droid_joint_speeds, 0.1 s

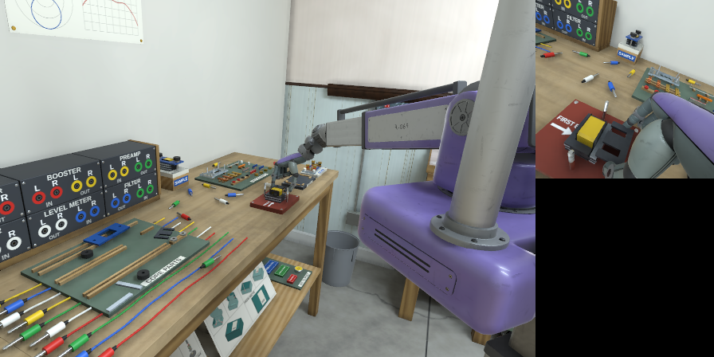R joints 6 76 205 43 -69 -55, 734 67 48, -25 26 -93, 74 67 -1, 29, tips 16 12 122, 15 79 123, 7 32 70, -8 29 64, -17 31 56. Torso joints 701. Base. Camera -312 568 466, 87 -37 -32, -38 -92 5

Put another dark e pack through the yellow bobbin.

[-0.02, -0.01, -0.014, -0.01, 0.00, -0.02, 0.85, 0.000, 0.000, 0.000, 0.000, 0.000, 0.000, 0.000, 0.000, 0.000, 0.000, 0.000, 0.000, 0.000, 0.000, 0.000, 0.000, 0.000, 0.000, 0.00]
